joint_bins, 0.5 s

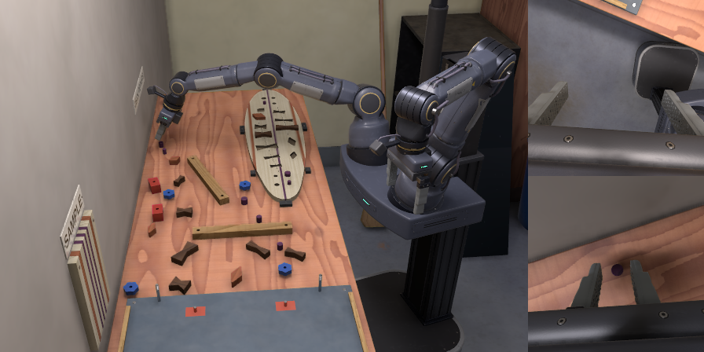R joints 14 65 -37 32 17 52 -2, 710 -519 56, 38 -21 -90, -48 -88 0, 33. L joints 23 -8 -1 90 -18 90 -26, 299 433 309, 0 0 -100, 0 -100 0, 110. Torso joints 532. Base. Camera 946 1376 1080, -26 -80 -54, -95 33 -2

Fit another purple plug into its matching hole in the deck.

131 134 130 132 129 118 127 76 128 128 128 128 128 128 128 255 128 128 128 128
